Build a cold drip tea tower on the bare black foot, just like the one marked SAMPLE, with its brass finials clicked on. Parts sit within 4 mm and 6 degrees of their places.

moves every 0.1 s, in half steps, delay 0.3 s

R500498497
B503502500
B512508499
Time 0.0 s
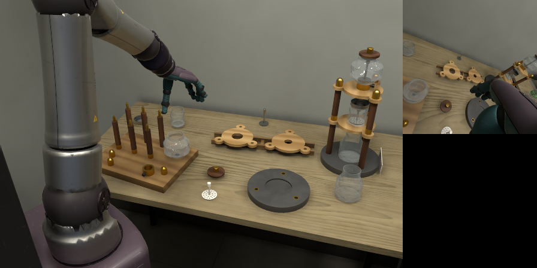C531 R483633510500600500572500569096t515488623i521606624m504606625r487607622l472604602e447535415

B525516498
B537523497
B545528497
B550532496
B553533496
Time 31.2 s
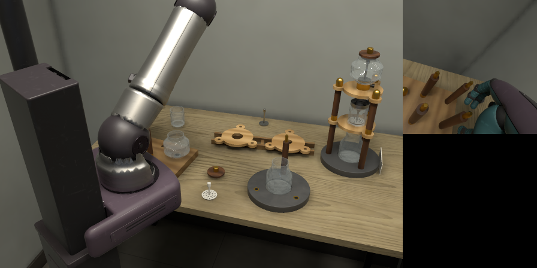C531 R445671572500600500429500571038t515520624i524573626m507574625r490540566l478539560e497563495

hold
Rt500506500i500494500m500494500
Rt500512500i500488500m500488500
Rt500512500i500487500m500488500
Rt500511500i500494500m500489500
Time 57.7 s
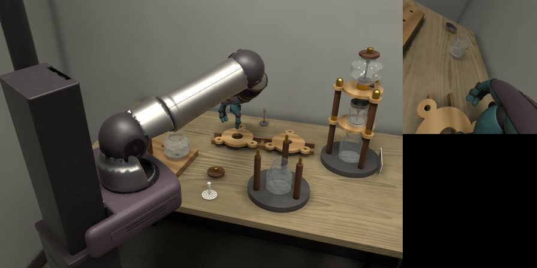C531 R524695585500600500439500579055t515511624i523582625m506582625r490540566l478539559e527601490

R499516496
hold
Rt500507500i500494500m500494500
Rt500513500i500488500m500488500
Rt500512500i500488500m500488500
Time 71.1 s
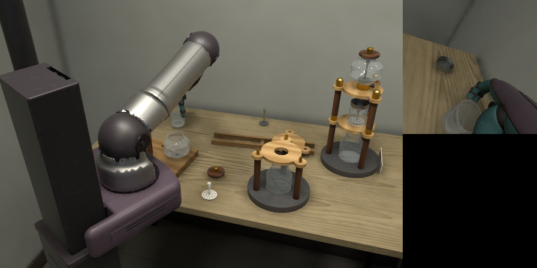C531 R471692611500600500443500582057t515510624i524582625m506583625r490541566l479539560e499595514

Rt501509499i499497500m500497499r500500499l500501498
Rt501515498i499493499m500493498r500500497l501500497
R500496497t501517498i499492499m500492498l501500497
R500482497t501518498i499489499m500490498r500500497l501500497
R500468497i499490499m500490498r500500497
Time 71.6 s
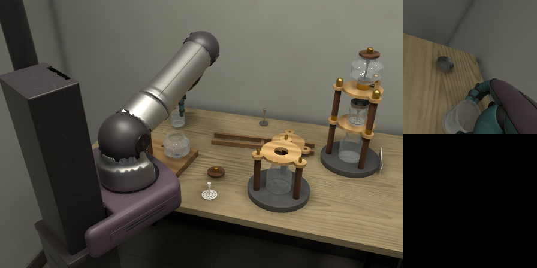C531 R471692611500600500443500582052t515513624i524579626m506580625r490541564l479539558e499595514

R500456497l500500498
R500456497r500500497l500500498
R499468498
Rt500519497r500501497l500501498
hold
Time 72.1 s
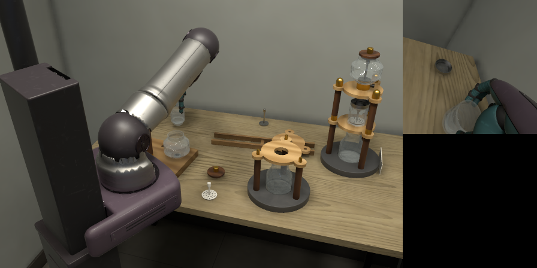C531 R471686611500600501443500582051t515513625i524578626m506579625r490540560l479539555e499591513

R500496497
Rr500501498l500501499
R503492495
R510478484
R523460468r499501499l500501499
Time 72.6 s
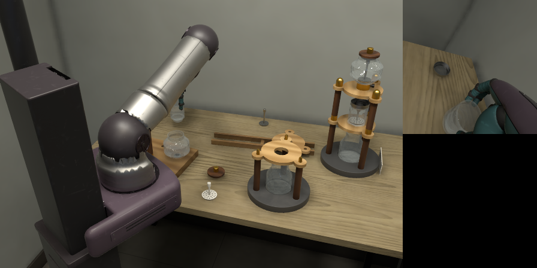C531 R471684611500600500443500582051t515513624i524578626m506580625r490541557l479540552e499590512

R543444443
R561438423
R572440409498502501500
R575446403
R576450400
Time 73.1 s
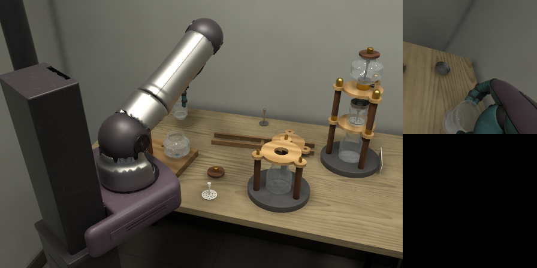C531 R478676603500600501443500582051t515513624i524578626m506580625r490543556l478542551e504581505

R577452399
R579454398500502500500
R579454398
R579456398498502501500
R580458399497502500500
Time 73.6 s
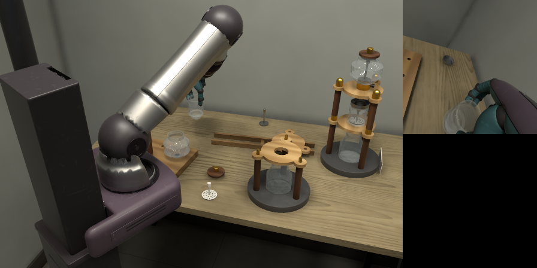C531 R494666582500600501444500583051t515513624i524578626m506580625r490543556l478542551e514569484

R580460399497502500500
R579462398
R579462398498502501500
R580464396498502501500t502518497
R580464396
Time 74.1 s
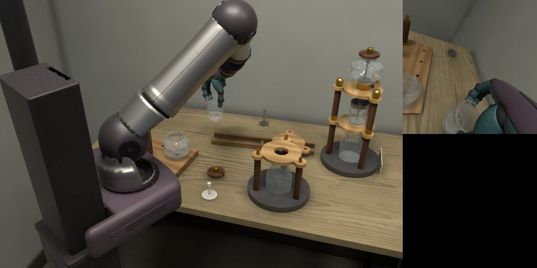C531 R513656558500600500446500584051t515513624i524578626m506580625r490543556l478542551e519562462

R580466396498502501500
R579466398
R579468398500502500500
R580470396500502500500
R580472396
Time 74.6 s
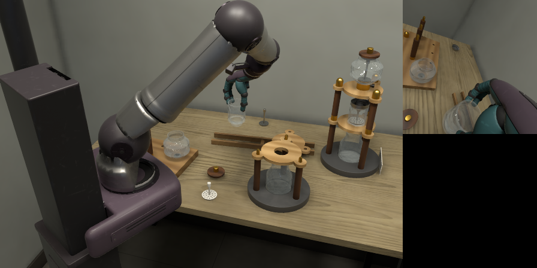C531 R531649536500600500447500585051t516513624i524578626m506579625r490543556l478542551e518559443

R580474396497502500500
R579478398497502500500
R575486403
R566496414
R548510439
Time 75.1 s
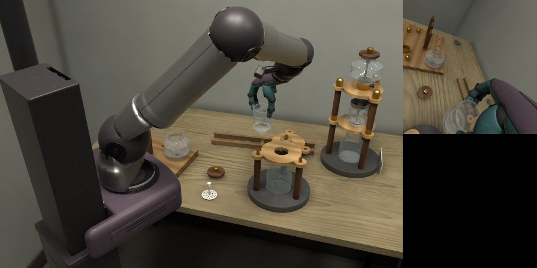C531 R547644516500600499448500586051t516513624i524578626m506579625r490543556l478542551e516558429

R526524465
R508534485
R501536494
R499524498
hold
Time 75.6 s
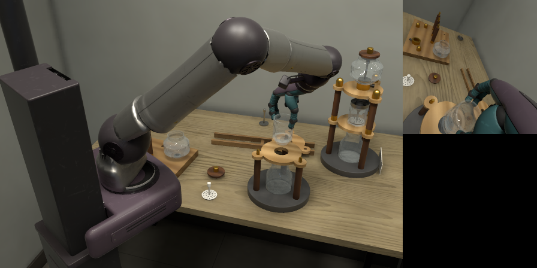C531 R557647503500600499448501586051t516513624i524578626m506579625r490543556l478542551e518561423

R497502500
hold
Rt500518497
hold
hold
R496498501
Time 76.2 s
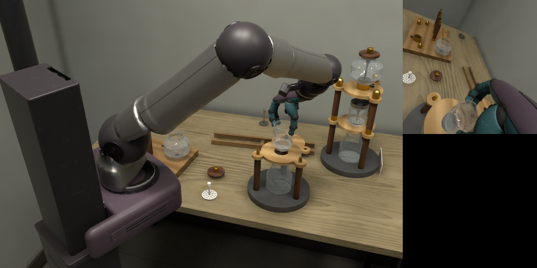C531 R557650503500600499448501586051t516513624i524578626m506579625r490543556l478542551e519563423

hold
hold
hold
hold
R497504500502502499500
R497512500
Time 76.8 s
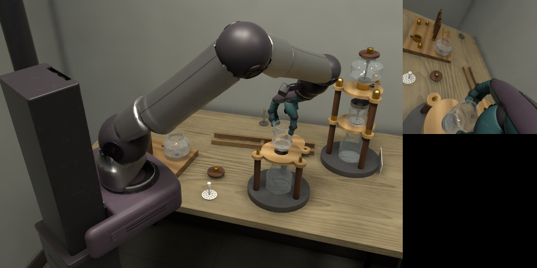C531 R557650503500600499448501586051t515513624i524578626m506580625r490543556l478542551e519563423

R497516500
R497518500
R497516500
R497516500
R499518498
R497518500
